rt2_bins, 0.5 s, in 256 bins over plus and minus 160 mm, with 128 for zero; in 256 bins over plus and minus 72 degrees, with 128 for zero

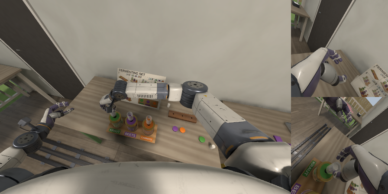R 443 224 235, 0 2 -100, 23 97 1, 37, tips 15 21 125, 23 73 125, 6 72 125, -9 40 66, -22 39 59. L 438 460 275, 75 -57 -34, -60 -80 0, 45, tips 15 -17 125, 23 -77 125, 6 -76 125, -10 -40 66, -22 -39 60. Base. Head 0 52. Camera 125 0 769, 62 0 -79, 0 -100 0

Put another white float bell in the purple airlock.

0 143 88 148 128 128 119 147 128 127 128 128 130 128 128 130 128 128 128 128 128 128 128 128 128 128 128 128 128 137 128 128 128 128 128 128 128 128 128 128 128 128 128 128 128 128 128 128 128 128
